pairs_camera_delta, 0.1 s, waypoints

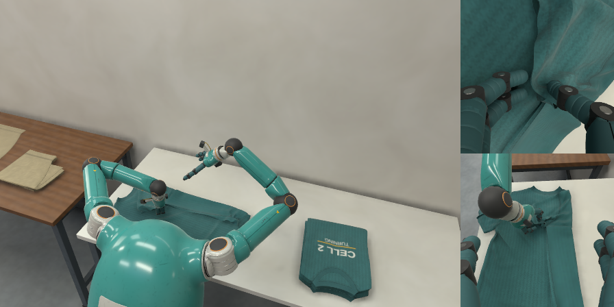R -159 58 1571, -73 35 58, 32 -57 76, 126, tips 0 -75 146, 12 74 146, -12 74 147. L -350 259 1787, -16 46 87, -27 -87 41, 21, tips 0 20 145, 12 -18 146, -12 -19 147. Base. Camera 1319, 2 -80 -60

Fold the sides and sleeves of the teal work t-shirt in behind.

R: position x=+1 y=+1 z=+1 rotation rx=-0.1 ry=+0.1 rz=-0.2 thumb thumb_x=+0 thumb_y=+0 thumb_z=+0 index index_x=+0 index_y=+0 index_z=+1 middle middle_x=+0 middle_y=+0 middle_z=+0 | L: position x=+1 y=+1 z=-6 rotation rx=-0.1 ry=+0.3 rz=-0.4 grip=-1 thumb thumb_x=+0 thumb_y=+0 thumb_z=+0 index index_x=+0 index_y=+0 index_z=+0 middle middle_x=+0 middle_y=+0 middle_z=+0 | base forward=+0 left=+0 turn_left=+0.0
